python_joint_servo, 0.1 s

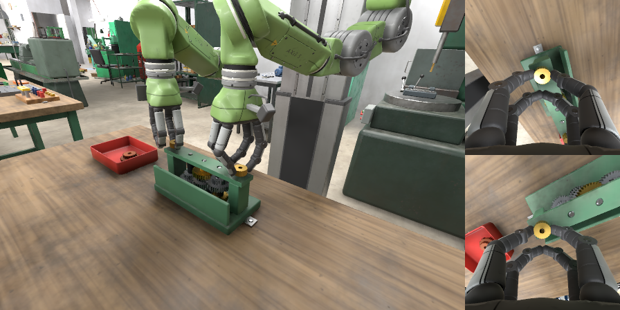R joints -11 5 38 72 116 152 62, 523 -112 961, 0 0 -100, 41 91 0, 22, tips 18 -19 146, 18 19 146, -18 6 142, -18 -5 142. L joints -16 -10 69 46 130 134 -56, 503 76 963, 0 0 -100, 92 -38 0, 21, tips 19 18 146, 18 -19 147, -18 -5 142, -18 6 142. Torso joints 800. Base. Camera 832 311 1176, -72 -54 -44, -61 79 3
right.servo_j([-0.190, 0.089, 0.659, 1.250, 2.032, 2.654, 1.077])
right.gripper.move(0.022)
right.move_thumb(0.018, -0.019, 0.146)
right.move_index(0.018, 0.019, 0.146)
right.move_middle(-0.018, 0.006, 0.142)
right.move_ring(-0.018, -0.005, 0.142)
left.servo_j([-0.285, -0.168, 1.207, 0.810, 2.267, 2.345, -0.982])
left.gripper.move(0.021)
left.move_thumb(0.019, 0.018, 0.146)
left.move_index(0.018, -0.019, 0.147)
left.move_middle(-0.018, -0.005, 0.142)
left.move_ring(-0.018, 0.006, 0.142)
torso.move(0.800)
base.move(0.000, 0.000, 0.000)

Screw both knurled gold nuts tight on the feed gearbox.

right.servo_j([-0.179, 0.105, 0.585, 1.335, 1.962, 2.733, 1.476])
right.gripper.move(0.007)
right.move_thumb(0.018, -0.001, 0.139)
right.move_index(0.017, -0.008, 0.134)
right.move_middle(-0.018, -0.006, 0.136)
right.move_ring(-0.018, 0.006, 0.136)
left.servo_j([-0.278, -0.230, 1.302, 0.753, 2.297, 2.307, -1.449])
left.gripper.move(0.007)
left.move_thumb(0.018, -0.001, 0.139)
left.move_index(0.018, 0.009, 0.134)
left.move_middle(-0.018, 0.009, 0.135)
left.move_ring(-0.018, -0.008, 0.135)
